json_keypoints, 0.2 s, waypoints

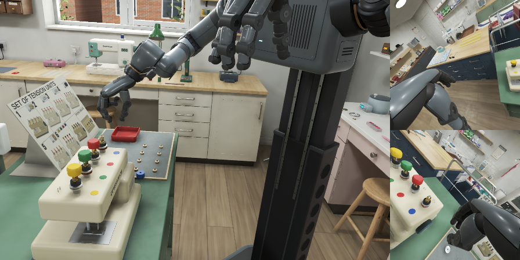R 498 -307 250, 1 0 -100, 93 -37 1, 21, tips 17 28 124, 25 65 124, 6 65 124, -13 40 66. L 548 258 542, 0 0 -100, -100 0 0, 96, tips 17 13 122, 29 -106 123, 6 -107 125, -18 -107 121. Camera 858 515 597, -59 -70 -40, -78 62 6
{"right": {"points": [496.9, -306.9, 370.3, 478.9, -299.8, 250.1, 516.7, -314.8, 250.4], "thumb": [16.6, 27.9, 123.5], "index": [25.2, 65.2, 124.3], "middle": [5.6, 65.1, 124.1], "ring": [-13.1, 40.0, 66.3]}, "left": {"points": [548.2, 257.8, 661.6, 490.2, 257.9, 541.6, 606.2, 257.9, 541.6], "thumb": [16.9, 12.6, 122.0], "index": [29.1, -106.0, 123.5], "middle": [5.6, -106.9, 124.6], "ring": [-18.0, -107.0, 121.0]}}

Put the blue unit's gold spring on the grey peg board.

{"right": {"points": [530.6, -282.3, 402.5, 514.7, -276.1, 282.4, 547.8, -289.2, 282.6], "thumb": [17.1, 33.3, 122.0], "index": [25.2, 63.2, 123.8], "middle": [5.6, 62.2, 123.2], "ring": [-13.3, 40.2, 66.0]}, "left": {"points": [548.5, 258.0, 661.3, 490.5, 258.1, 541.4, 606.5, 257.9, 541.3]}}
